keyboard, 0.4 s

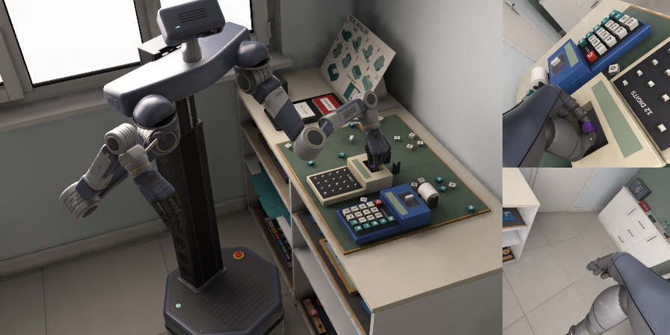R -307 1087 1196, 1 100 0, 74 -1 -67, 96, tips 15 -12 123, 21 106 124, 4 106 125, -13 107 122, -28 104 102. L 342 1343 1662, 0 100 -1, -32 1 95, 1, tips 15 -37 122, 15 -61 125, 7 -45 63, -10 -43 56, -22 -42 51. Base. Camera 1406, -4 62 78, 100 7 0

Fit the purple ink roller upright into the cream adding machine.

L> d1 r7 s1 x1 thumb -1 4 4 index -2 -4 4
